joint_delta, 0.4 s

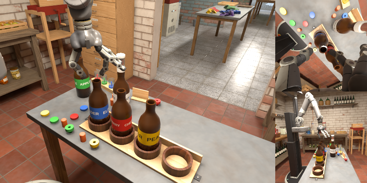R joints -14 22 -33 135 20 28 -15, 434 -119 272, 6 -4 -100, 83 -56 8, 52, tips 0 -39 176, 30 121 160, 0 37 178, -30 121 160. Torso joints 876. Camera -15 -685 612, 68 51 -52, 61 -79 3

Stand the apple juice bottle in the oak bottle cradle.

R332447448522408534660501t500500500i500503498m500500500r500502497
